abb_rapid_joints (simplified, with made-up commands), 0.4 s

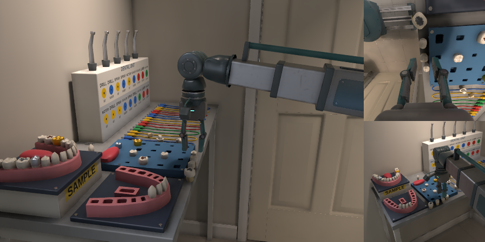R joints 10 97 83 87 0 -97 -99, 666 -110 922, 0 1 -100, 100 -2 0, 34. Torso joints 584. Base. Camera 538 674 1241, 19 -94 -30, -98 -20 -1
MoveAbsJ [10.2,96.8,82.7,87.3,0.3,-96.7,-99.0], v10, fine, tool0;
g_MoveTo 33.6;
Set_torso [584.1];
Set_base [0.0,0.0,0.0];

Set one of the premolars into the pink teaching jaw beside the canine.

MoveAbsJ [10.7,95.8,82.2,86.8,0.2,-95.7,-100.7], v40, fine, tool0;
